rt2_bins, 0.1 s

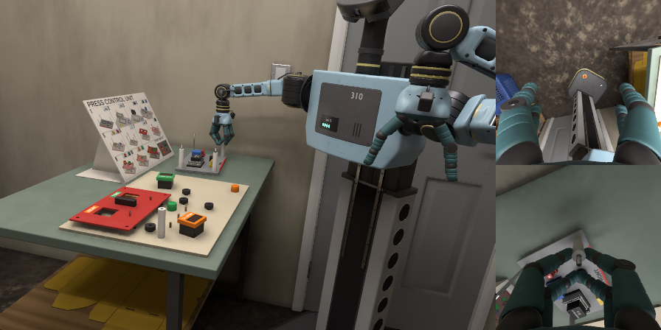R 61 -677 883, -1 3 -100, -40 92 3, 10, tips 19 -12 130, 19 13 130, -19 5 127, -19 -5 127. L 300 300 1092, 0 0 -100, 48 -88 0, 112, tips 19 66 131, 19 -66 131, -19 -66 131, -19 66 131. Base. Camera 894 606 1237, -59 -76 -28, -80 59 9

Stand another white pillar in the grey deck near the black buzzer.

0 128 128 128 128 128 128 238 128 122 130 128 138 132 128 135 132 128 121 132 128 128 128 128 128 128 0 128 128 128 128 128 128 128 128 128 128 128 128 128 128 128
